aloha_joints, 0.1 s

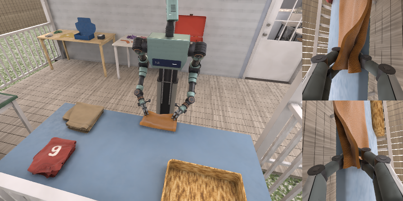R joints -47 2 99 113 -33 -114, 272 -131 803, 78 51 -36, 42 0 91, 5, tips 0 -15 146, 12 6 147, -12 7 147. L joints -45 0 99 107 -33 -111, 279 115 802, 77 -52 -36, -42 1 -91, 3, tips 0 12 146, 12 -10 146, -12 -7 147. Torso joints 797. Base. Camera 1337 131 1761, -79 -16 -59, -21 98 1
[-0.792, -0.003, 1.724, 1.876, -0.580, -1.940, 0.02, 0.000, 0.012, 0.146, 0.012, -0.010, 0.146, -0.012, -0.007, 0.147, -0.814, 0.040, 1.728, 1.968, -0.568, -1.985, 0.04, 0.000, -0.015, 0.146, 0.012, 0.006, 0.147, -0.012, 0.007, 0.147, 0.797, 0.000, 0.000, 0.000]

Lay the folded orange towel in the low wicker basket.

[-0.845, -0.004, 1.868, 1.680, -0.554, -1.711, 0.00, 0.000, -0.022, 0.123, 0.012, 0.016, 0.132, -0.012, 0.019, 0.131, -0.866, 0.048, 1.867, 1.787, -0.529, -1.764, 0.00, 0.000, 0.020, 0.124, 0.012, -0.022, 0.131, -0.012, -0.022, 0.131, 0.797, 0.000, 0.000, 0.000]
